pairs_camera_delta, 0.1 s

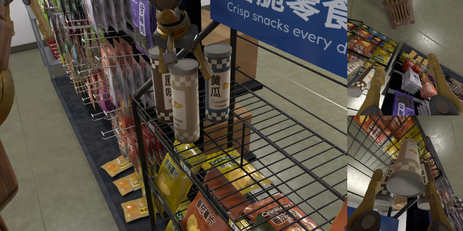R 27 -108 785, 20 60 77, -90 -19 39, 100. L -350 -198 797, 6 83 55, -95 -12 29, 100. Camera 533, -7 -83 -55

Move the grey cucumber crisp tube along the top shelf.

R: position x=+11 y=-48 z=-15 rotation rx=-0.2 ry=+0.0 rz=+0.0 | L: position x=+0 y=+0 z=+0 rotation rx=+0.1 ry=+0.1 rz=-0.1
